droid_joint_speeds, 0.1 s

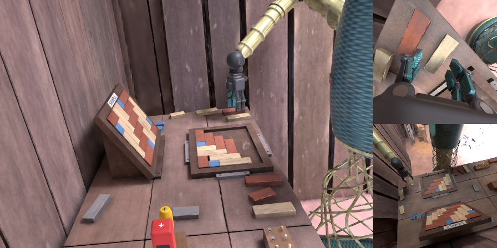R joints 139 68 12 124 -93 -54 7, 540 -441 74, 3 2 -100, -63 78 0, 64. Torso joints 661. Base. Camera 408 970 642, 25 -87 -42, -97 -23 -10

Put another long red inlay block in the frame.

[0.26, 0.26, -0.20, -0.23, 0.05, -0.27, 0.27, 0.43, 0.003, 0.000, 0.000, 0.00]
